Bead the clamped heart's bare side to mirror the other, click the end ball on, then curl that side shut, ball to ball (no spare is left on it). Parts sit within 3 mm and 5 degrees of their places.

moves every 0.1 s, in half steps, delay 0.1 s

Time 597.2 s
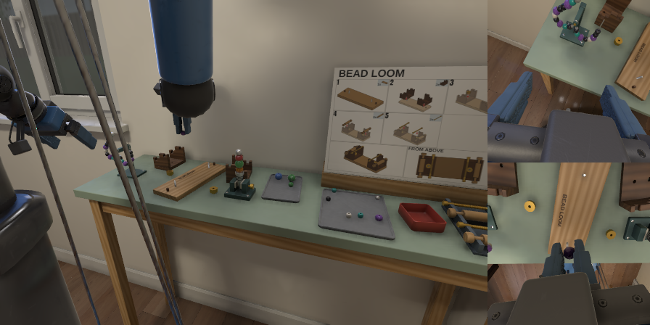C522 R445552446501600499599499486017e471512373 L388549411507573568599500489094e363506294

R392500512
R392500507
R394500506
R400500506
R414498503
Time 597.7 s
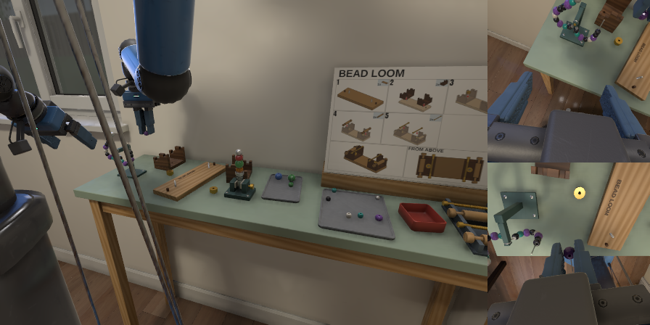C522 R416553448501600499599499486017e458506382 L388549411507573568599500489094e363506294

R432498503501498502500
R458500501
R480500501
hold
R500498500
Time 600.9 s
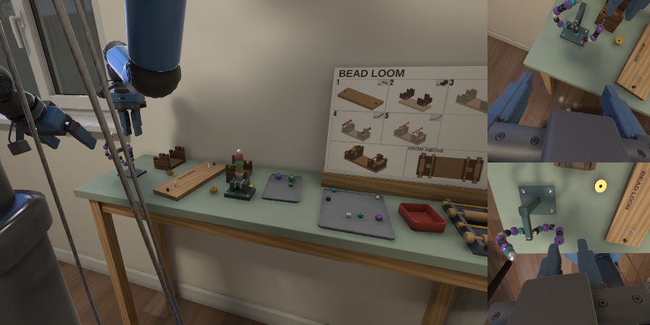C522 R416553448500600500598500483025e459506381 L387549411508573568599500489094e363506294

R610498492499514498500
R608500493499514498500
R608500493499512498500
R606500494499512498500
R606500492499514498500
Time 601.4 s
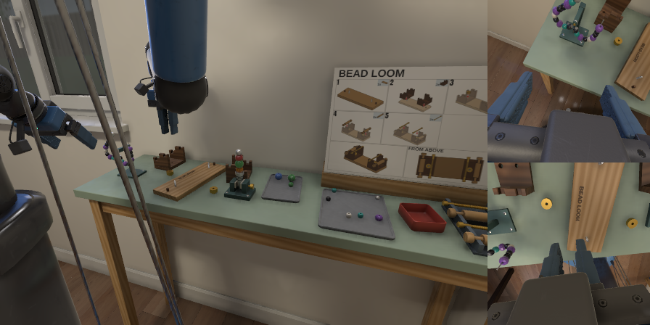C522 R446552446500600500596500470021e472512372 L388549411507573568599500489094e363506294

R607498491500514500500
R608498488502512499500
R608500484501512497500
R606500480499514498500
R605500477499514498500
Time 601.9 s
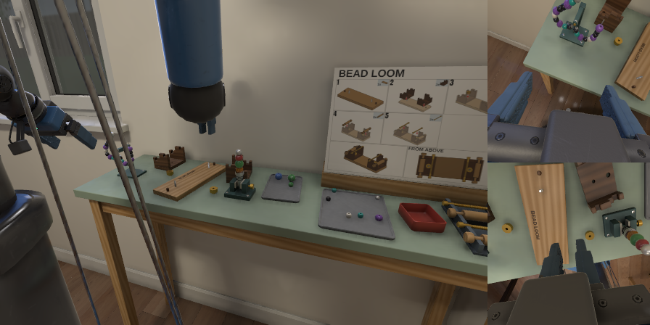C522 R476552442499600500591501458021e480514364 L388549411507573568599500489094e363506294

R604500475499514498500
R602500471499514498500
R601500465500514500500
R600500459500514500500
R598500455499512498500
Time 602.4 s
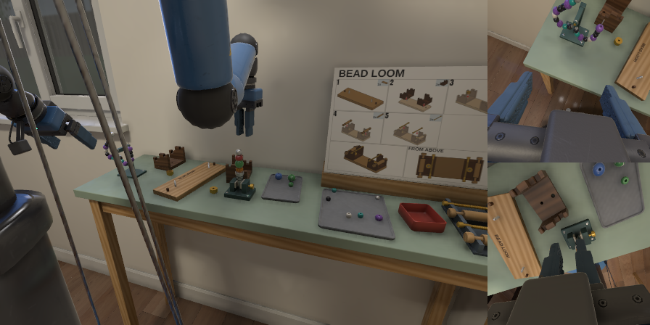C522 R504552432499600500585501447021e484515358 L388549411507573568599500489094e363506294

R597500452501512497500
R592500447499512498500
R589500442499512498500
R588500438499514498500
R586502435499514498500
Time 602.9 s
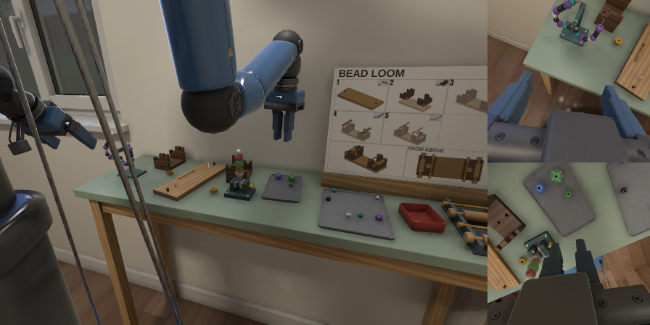C522 R530552417499600500577501437021e486516354 L388549411507573568599500489094e363506294

R584502431499512498500
R584502431499512498500
R584502431499512498500
R583508434499512498500
R582520436499514498500
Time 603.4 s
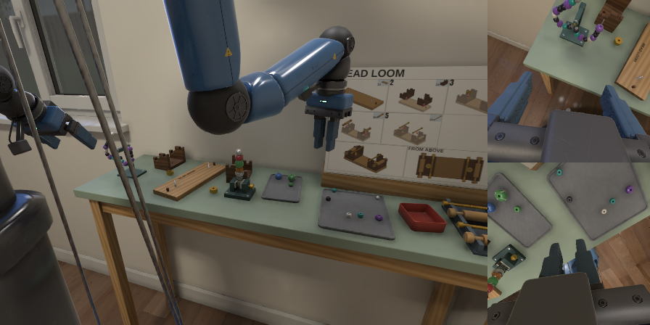C522 R553553398499600500569501428021e490516352 L388549411507573568599500489094e363506294

R574544443499512498500
R563568452499506498500
R549586469
R534594483
R521588492
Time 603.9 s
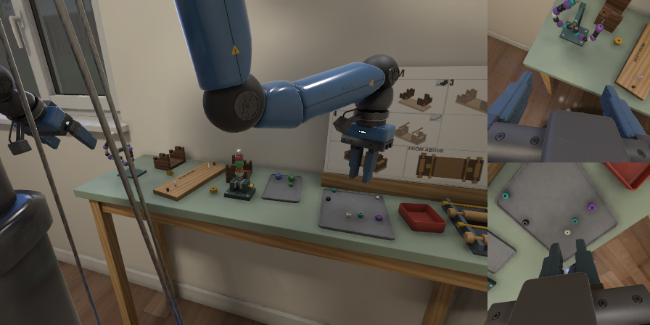C522 R568572386500600500565500424021e496515353 L388549411507573568599500489094e363506293

R514574497
R509548500
R504524500500502500500
R502508499
hold
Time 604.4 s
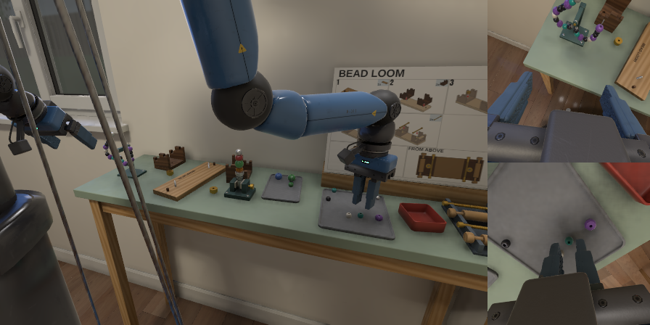C522 R570584386500600500565500424021e498514353 L388549411507573568599500489094e363506294

R500500500
hold
R501502502
R501512502
R501522502
R501526502
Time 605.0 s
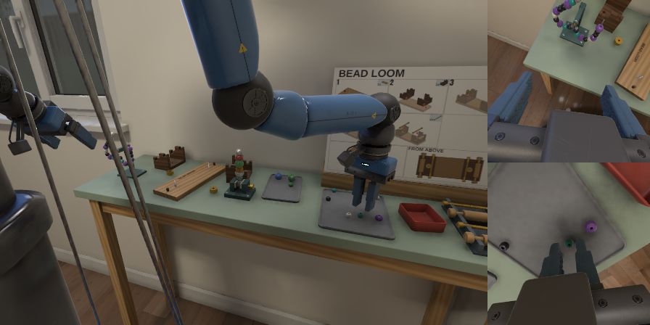C522 R570587386500600500565500424021e499514354 L388549411507573568599500489094e363506294

R500524500
R498522501
R500518500
R500510500
R500502500
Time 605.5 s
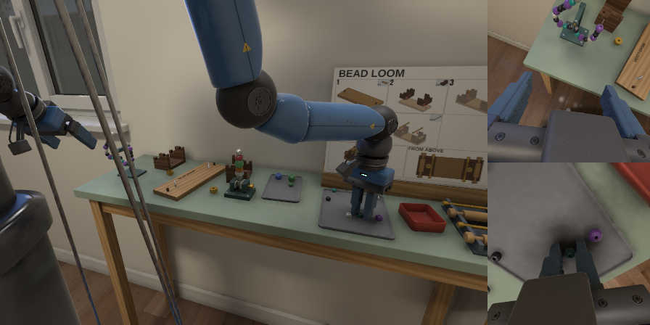C522 R570592386500600500565500424021e500514354 L388549411507573568599500489094e363506294

hold
R499500498500500500479
R500500500
hold
hold
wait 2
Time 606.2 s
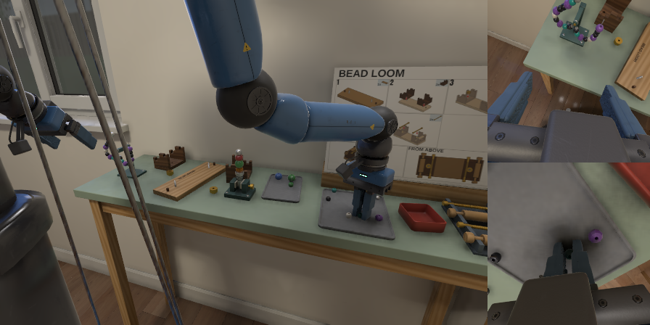C522 R570592386500600500565500424012e500514354 L388549411507573568599500489094e363506294

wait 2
R500494500
R500482500
R496460500
R492438502
R488418504
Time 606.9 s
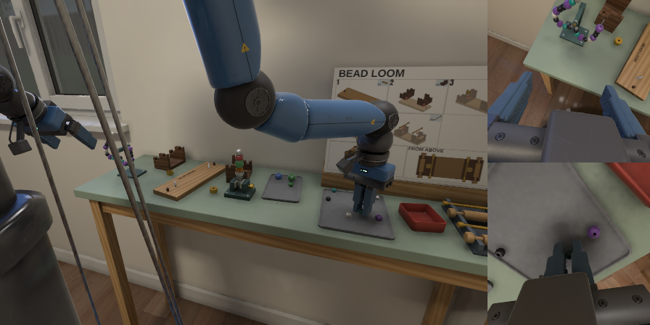C522 R570586386500600500565500424012e497514353 L388549411507573568599500489094e363506294

R483404506
R477398512
R470402520498498501500
R452418533498494501500
R437436548501492502500
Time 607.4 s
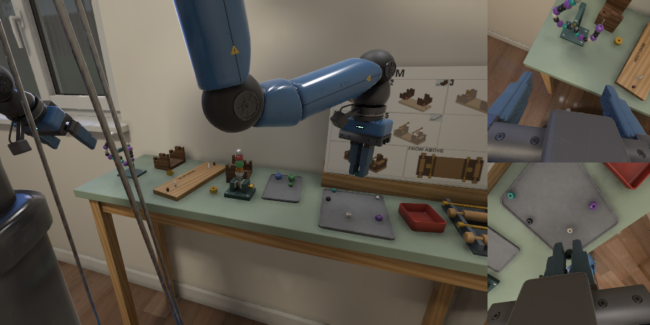C522 R563560390501600500566499424012e493515353 L388549411507573568599500489094e363506294

R425462560501490502500
R420482567500488500500
R416494569500486500500
R416500569501486502500
R417500571501488502500
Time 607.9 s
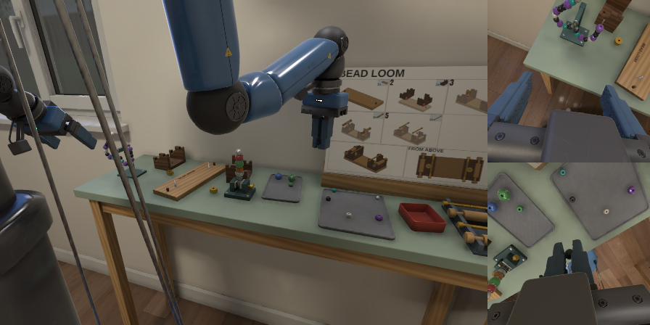C522 R542552407501600499574499432012e487516353 L388549411507573568599500489094e363506294

R416500569501488502500
R412500565501488502500
R407500560501488502500
R404500555501490502500
R402500549501490502500
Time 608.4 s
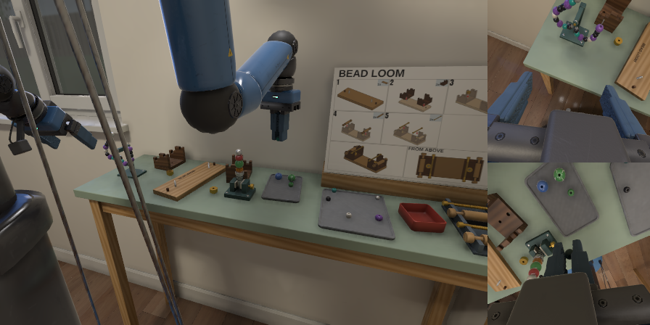C522 R518552425501600499581499441012e485516355 L388549411507573568599500489094e363506294

R401500543501490502500
R399500540501490502500
R396502534501490502500
R395502531501490502500
R395500531501488502500
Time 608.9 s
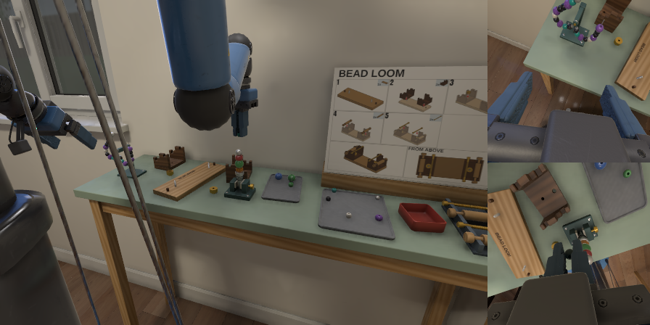C522 R487552436500600500586499450012e482515359 L388549411507573568599500489094e363506294

R394500529500484500500
R392502525500482500500
R393502523501482502500
R392502521499484503500
R391500519499484503500
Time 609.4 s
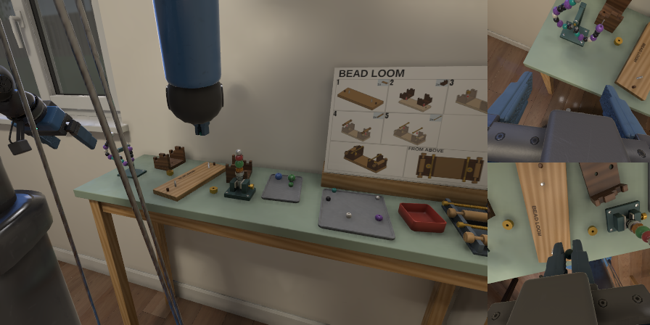C522 R461553442501600500593499463012e475513367 L388549411507573568599500489094e363506294

R392500516501484502500
R393500514501486502500
R392500512501486502500
R392502512500486500500
R394502511500486500500
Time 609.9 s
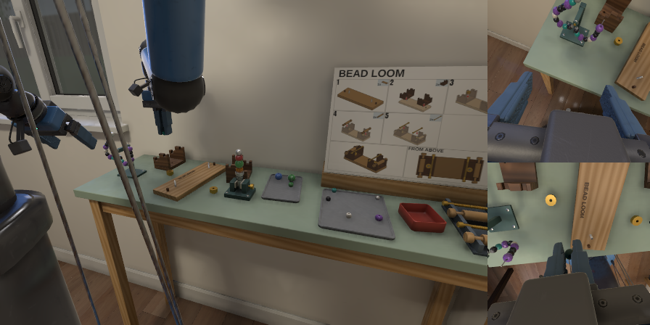C522 R431553446501600500597499476012e464509377 L388549411507573568599500489094e363506294

R397500509501488502500
R412500508501490502500
R433500505501492502500
R459498503501494502500
R480498501
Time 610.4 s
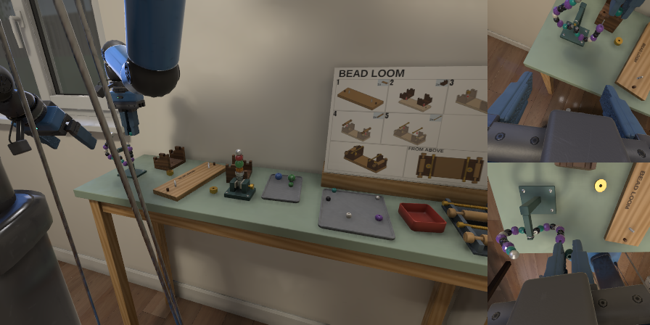C522 R407553448500600500599500486012e453503384 L388549411507573568599500489094e363506294

R494500501
hold
hold
hold
R500510500
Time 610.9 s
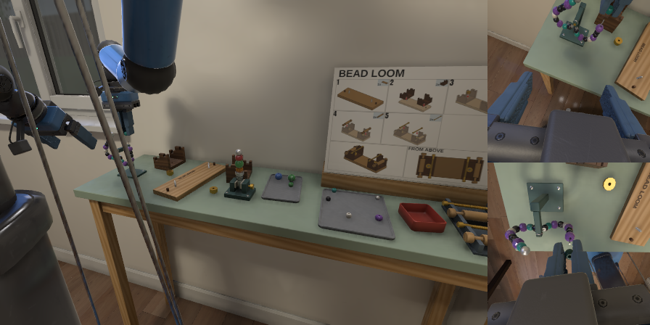C522 R406553448500600500599500487012e453503384 L388549411507573568599500489094e363506294

R502520499
R502522499
R501520502
R500518500
R500518500
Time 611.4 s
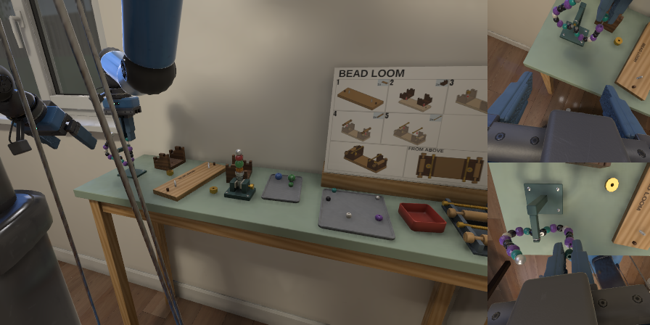C522 R406559448500600500599500486012e453503384 L388549411507573568599500489094e363506294

R500518500
R502516499
R500510500
hold
hold
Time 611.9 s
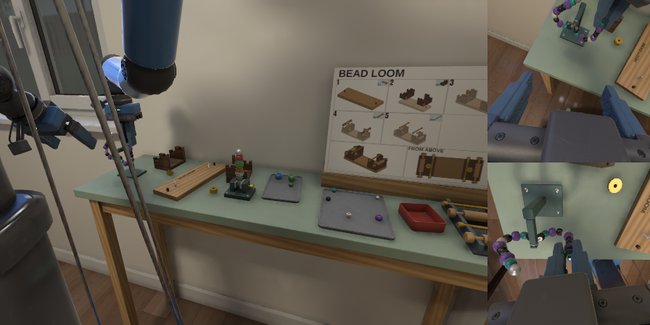C522 R406562448500600500599500487012e453503384 L388549411507573568599500489094e363506294

hold
R502498499500500500514
hold
hold
hold
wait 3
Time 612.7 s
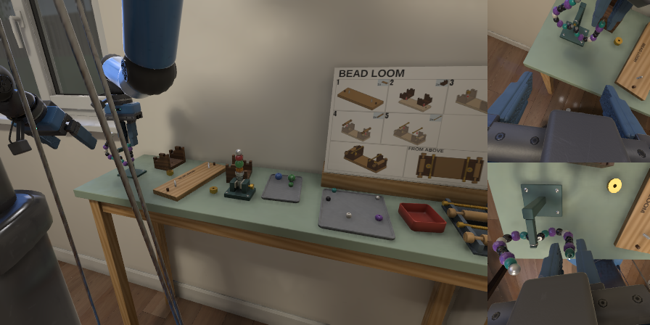C522 R406562448500600500599500486026e453503384 L388549411507573568599500489094e363506294

hold
R499512498
R499532498
R501546497
R501554497
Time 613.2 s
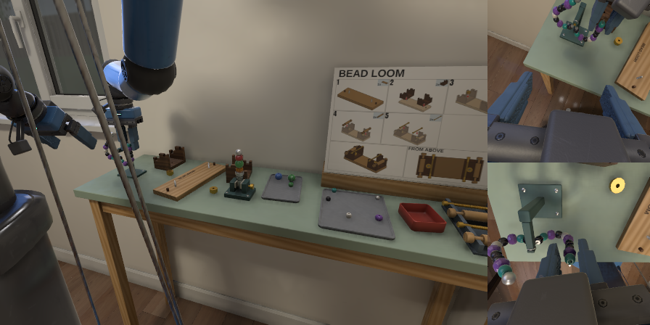C522 R406568448500600500599500487026e453503384 L388549411507573568599500489094e363506294

R503544496
R505522497
R506508499
R506504499
R504506498
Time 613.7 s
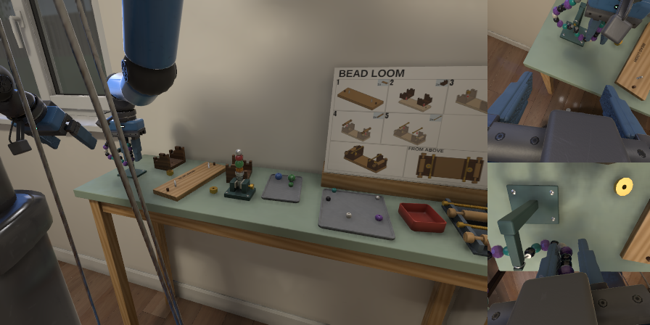C522 R407575447500600500599500487027e453503383 L388549411507573568599500489094e363506294

R502510499
R502510499
hold
hold
hold
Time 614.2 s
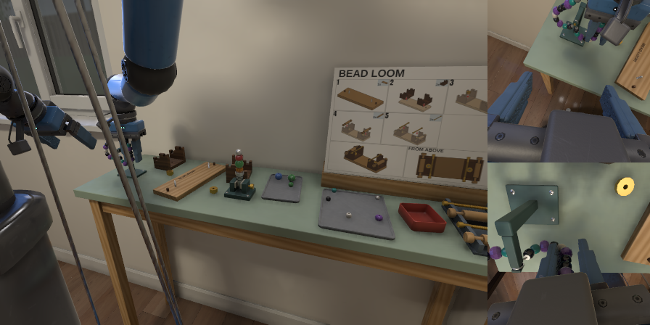C522 R407576447500600500599501487026e453503383 L388549411507573568599500489094e363506294

hold
R500504500
R498498501
R496484502
R494464501
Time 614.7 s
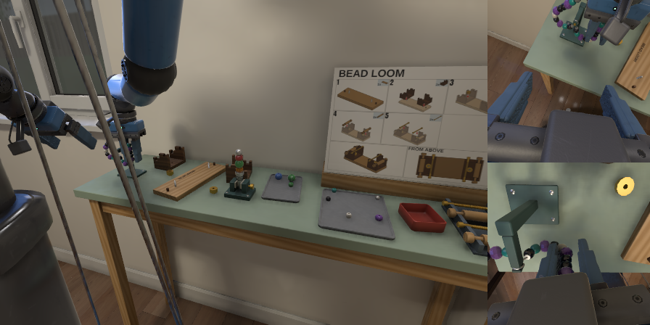C522 R406574448500600500599500486026e453503384 L388549411507573568599500489094e363506294

R496438500
R502416499
R521414496
R546428493497500499494
R576458491497502499500
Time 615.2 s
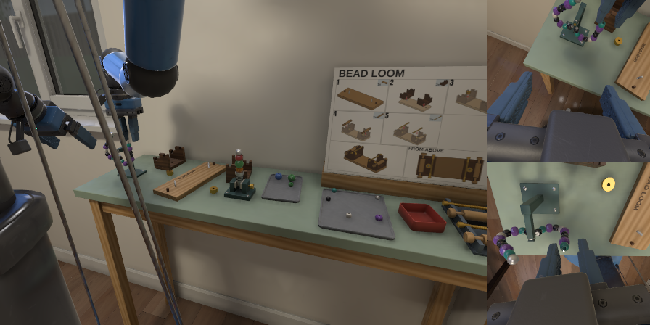C522 R410554447500600500599500487026e456505382 L388549411507573568599500489094e363506294

R599486488500504500500
R609498485500504500500
R610500483
R608500484499504498500
R609498485
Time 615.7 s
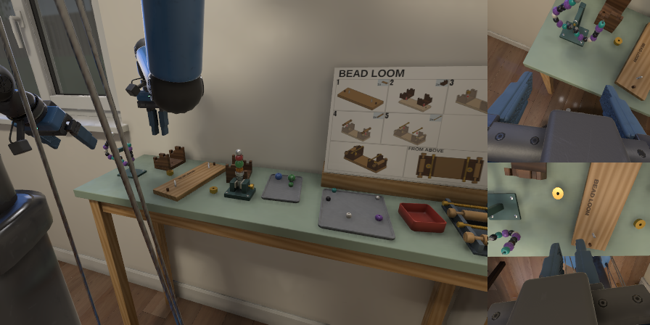C522 R439552443499600500599501483020e470512371 L388549411507573568599500489094e363506294

R609498485499504498500
R608500484
R608500484500504500500
R608500484502504499500
R608500484501504497500
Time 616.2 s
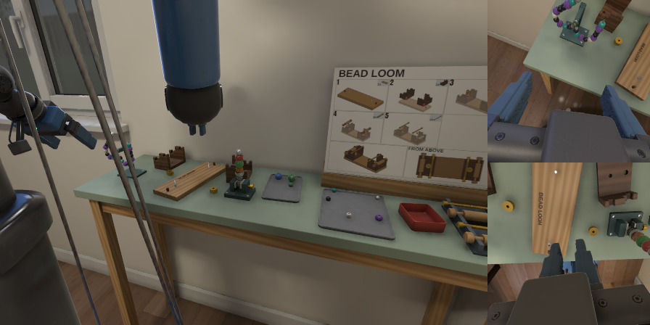C522 R469552439499600500598501480020e479515362 L388549411507573568599500489094e363506293

R607500482499504498500
R606500480499504498500
R607500477
R607500477499502498500
R607500477499504498500
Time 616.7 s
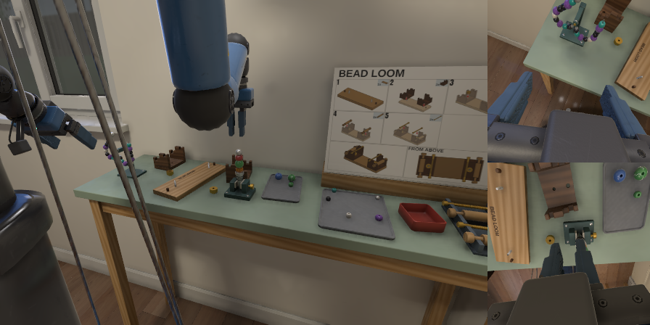C522 R499552433499600500597501477020e483515358 L388549411507573568599500489094e363506293

R608502475499504498500
R608502475499504498500
R606500476
R605500474501504497500
R606502471
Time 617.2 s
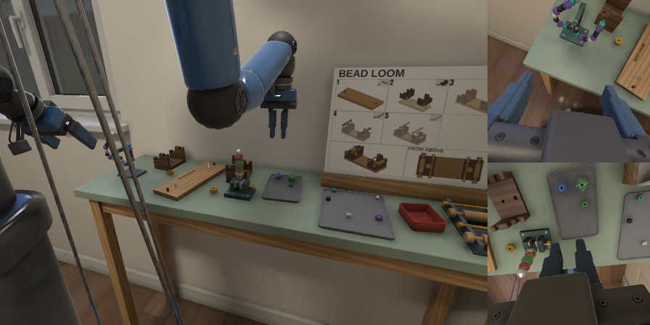C522 R528552425500600500596500473020e489515359 L388549411507573568599500489094e363506293

R608500470500504500500
R607500468500504500500
R605500469499504498500
R605502469
R607502468499504498500
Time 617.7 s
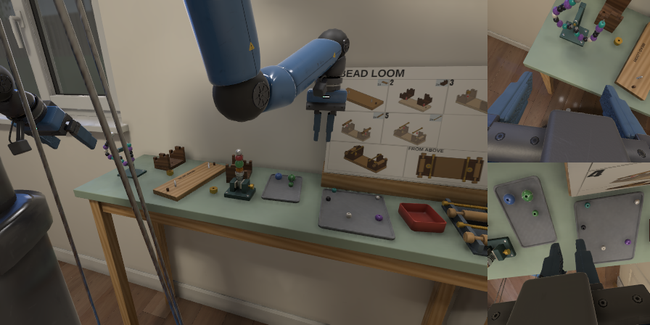C522 R557553416499600500595501470020e500512364 L388549411507573568599500489094e363506293

R605508469
R602518471499504498500
R592538474
R580562477501502497500
R560582486
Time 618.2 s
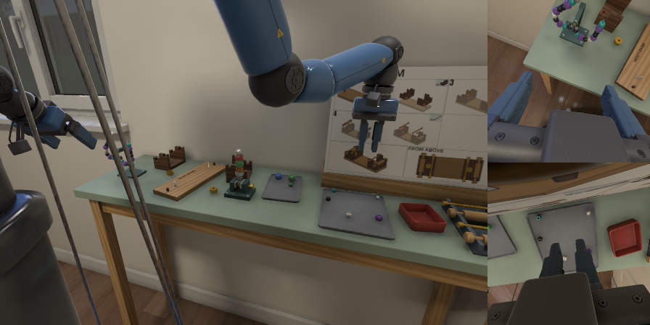C522 R583561409499600500594500467020e516507367 L388549411507573568599500489094e363506293

R540594491
R524590495
R517574498
R509548500
R504524500500500500500
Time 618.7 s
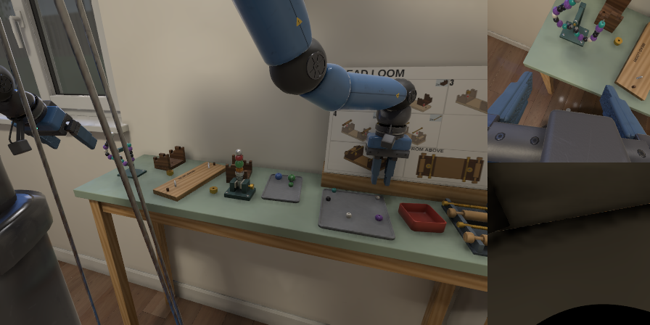C522 R590582407500600500594500467020e523502369 L388549411507573568599500489094e363506293

R503508501
hold
hold
R497512499
R495524498
